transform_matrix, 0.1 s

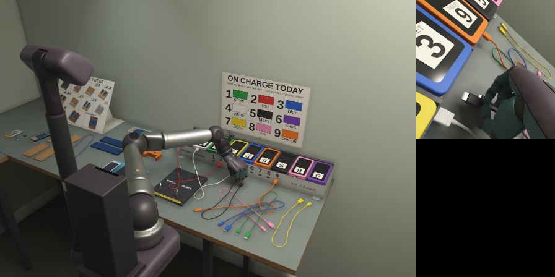R 595 -106 842, -1 1 -100, -2 -100 0, 0, tips 17 38 106, 19 52 108, 7 44 69, -10 41 62, -21 40 56. Base. Camera -618 -636 1802, 76 43 -49, 49 -87 0
matrix: 1.000 -0.023 -0.011 0.595 -0.023 -1.000 0.005 -0.106 -0.011 -0.005 -1.000 0.842; gripper: 0.000; thumb: 0.017 0.038 0.106; index: 0.019 0.052 0.108; middle: 0.007 0.044 0.069; ring: -0.010 0.041 0.062; little: -0.021 0.040 0.056
base: 0.000 0.000 0.000

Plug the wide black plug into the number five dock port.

matrix: 1.000 -0.023 -0.010 0.595 -0.022 -1.000 0.005 -0.106 -0.010 -0.005 -1.000 0.842; thumb: 0.019 0.048 0.101; index: 0.021 0.043 0.103; middle: 0.007 0.044 0.067; ring: -0.010 0.041 0.060; little: -0.021 0.040 0.055
